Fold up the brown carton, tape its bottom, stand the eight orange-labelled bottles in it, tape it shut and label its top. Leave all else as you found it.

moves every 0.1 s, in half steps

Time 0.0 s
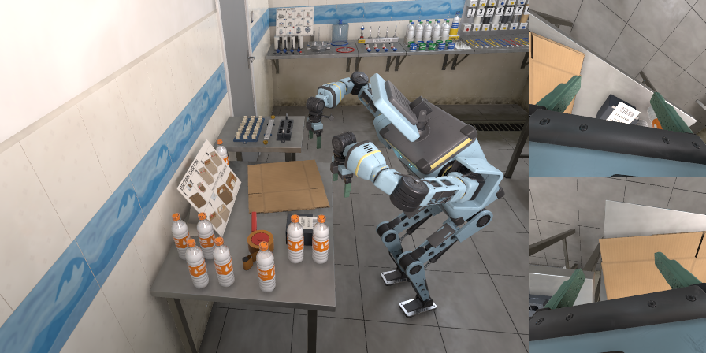C533 R553721660500600500522500402110e615658706 L567710543500600499522499402110e610675482

hold
R500496500 L500496500
R500490500e502488499 L500488500e498500501
R500478500e504476498 L500478500e497496504
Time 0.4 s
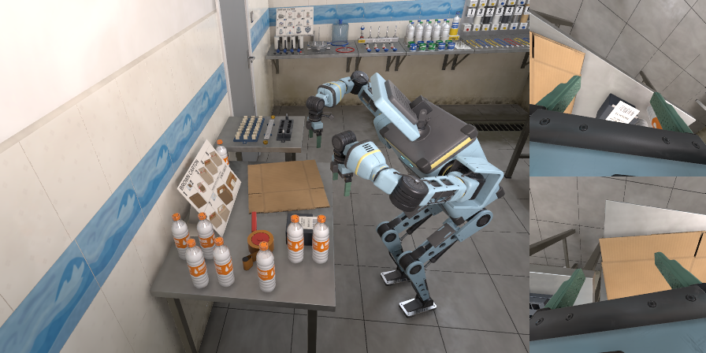C533 R553719660500600500522500402110e615657706 L567708543500600499522499402110e610675482

R500468500e504466498 L501470502e500486504
R500462500e505458497 L500462500e500476504
R500454500e505452497 L500452500e501470506
R500446500500500500500e507450496 L500446500e502464508
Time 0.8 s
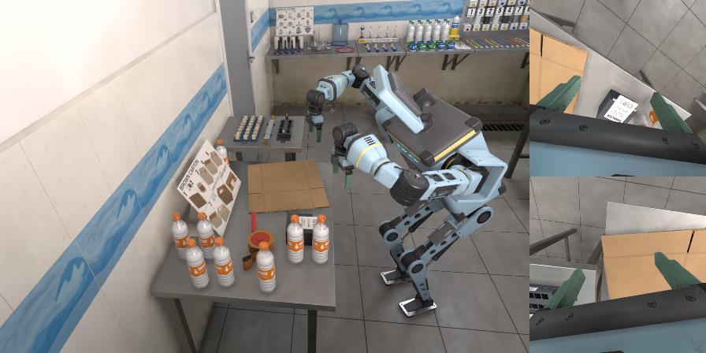C533 R554710660500600500522500402110e616648705 L567699543500600499522499402110e610670483

R500448500e507452496 L500448500499500503500e504462507
R500454500e505456497 L500456500e505464504
R500458500e504458498 L502460499500500500500e505464504
R500458500501500502500e505456497 L500458500e503462505
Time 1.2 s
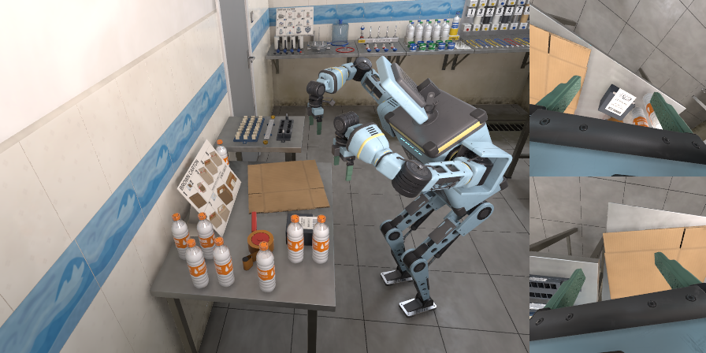C533 R553700660500600500522500402110e616638704 L567689543499600499522499402110e611662485

R500460500e505456497 L500458500e503464505
R500462500e504458498 L500462500e505464504
R500458500e503458496 L500458500e505460504
R500458500e504458498 L500458500e505460504
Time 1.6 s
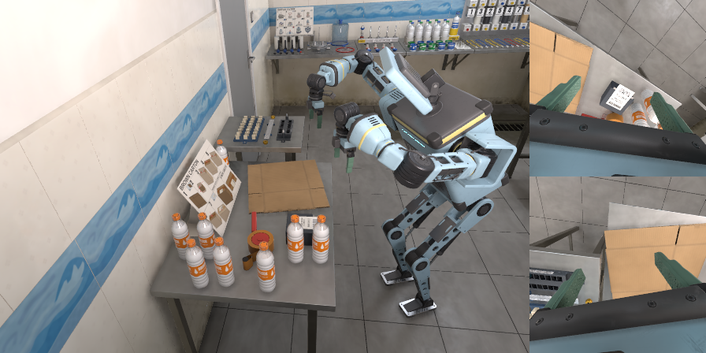C533 R554691660499600500522501402110e617629703 L567680543499600499522499402110e612653486

R500456500e505454497 L500456500e506460506
R500458500e504452495 L500458500e507458505
R500456500e504452495 L500456500e507458505
R500454500498500501500e505452497 L500456500499500503500e507456505
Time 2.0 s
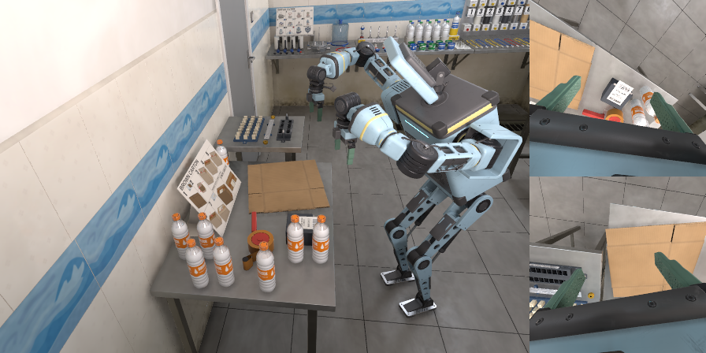C533 R554681660499600500522500402110e618619702 L567670543499600499522499402110e613644487

R500454500e507450496 L500454500e510454506
R502458499e504452495 L502458499e510456506
R500460500e503452494 L500460500e511456508
R500458500e505450493 L500458500e514452508
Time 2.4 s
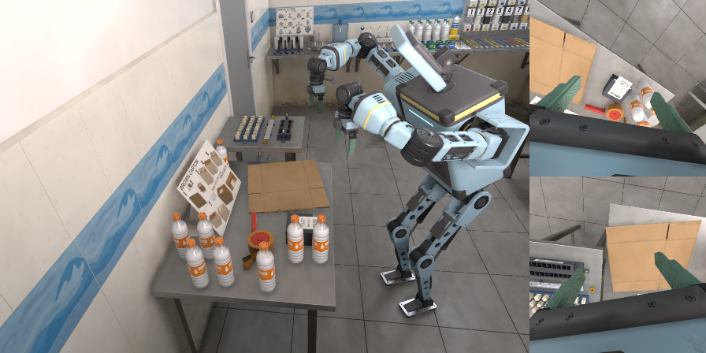C533 R554672660499600500522500402110e619608701 L568661543498600499522499402110e615635488

R500460500e505450493 L501460502e515454510
R500458500e504450491 L501458502e516452512
R500460500e506452490 L500462500e517454514
R500468500e503456489 L499470498499500498500e518460515
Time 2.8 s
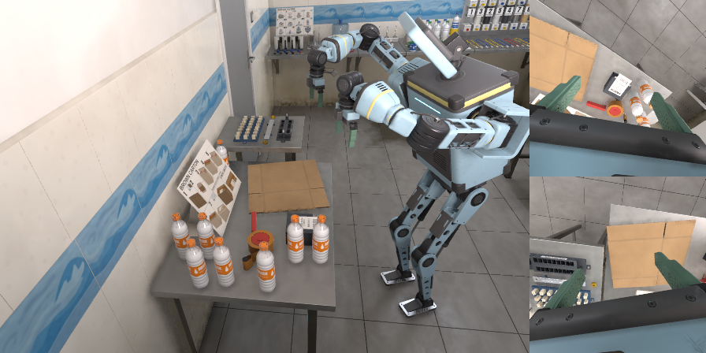C533 R554663660499600500522500402110e620598699 L568652543498600499521499402110e619624491

R498478501502500499500e501460486 L499480498e520464516
R497490499e498472488 L497492499501500497500e517476514
R497504499501500497500 L497504499e508496510
L497508499
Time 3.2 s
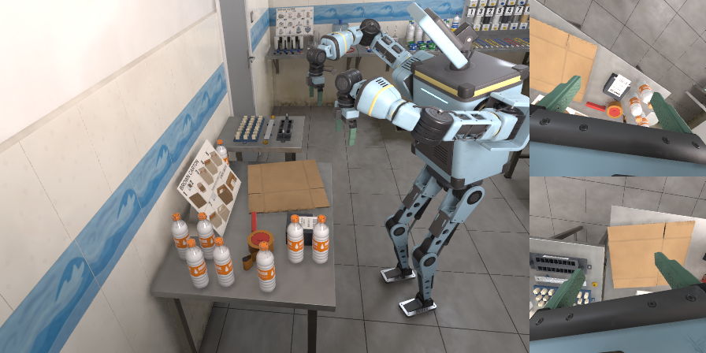C533 R553662660501600501522500402110e620592696 L567651543501600499521499402110e622620494

hold
hold
R503494501
hold
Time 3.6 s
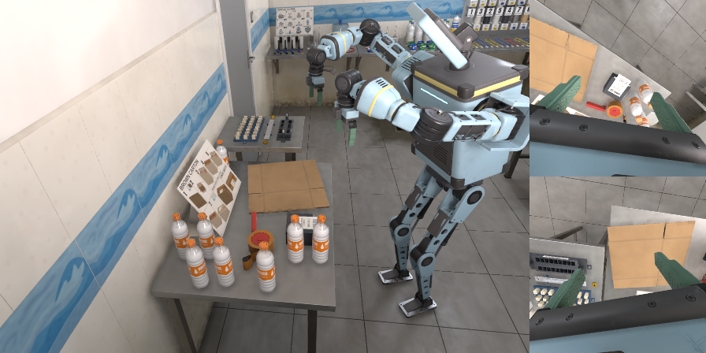C533 R553662660501600500522500402110e619592696 L567651543500600499521499402110e622620494

B505497496
B514490489
B525481480
R491504505 B534474473
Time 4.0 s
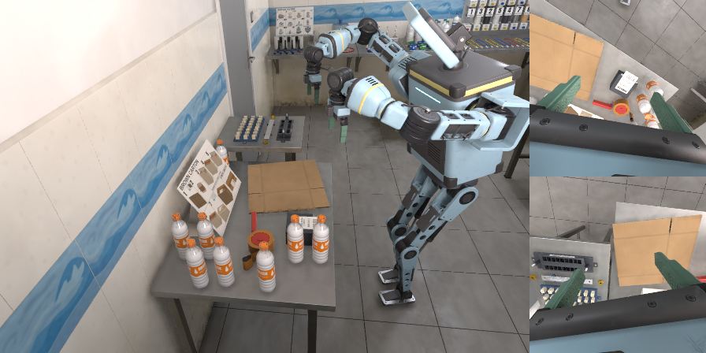C533 R549661668500600501518501402110e617592701 L558651551500600499518500402110e613620499

L490502508499500498500 B541469467
B543467465
B542468466
B537472471
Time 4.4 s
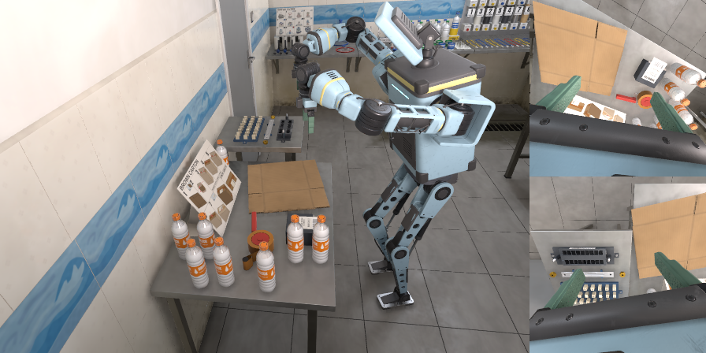C533 R536662693501600500508500400110e608592718 L533651575500600499507499400110e584620517

B529478477
B518486484
B507495493
hold
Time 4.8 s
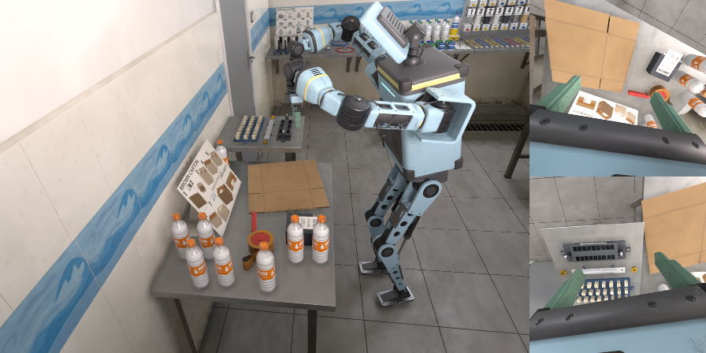C533 R533662703501600500504500400110e605592726 L525651585501600499504499400110e570620527

hold
hold
hold
hold
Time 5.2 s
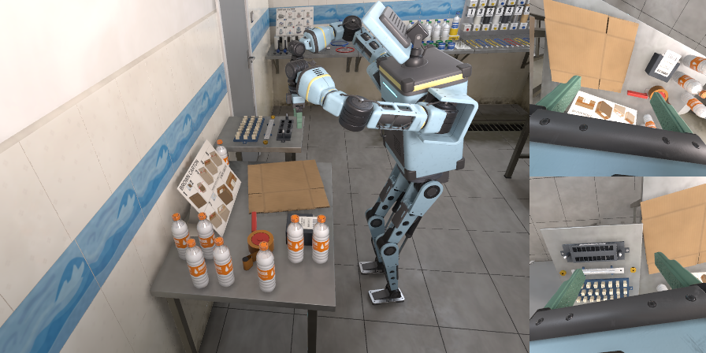C533 R533662702501600500504500400110e605592726 L526651584500600499504499400110e571620526

hold
hold
hold
hold
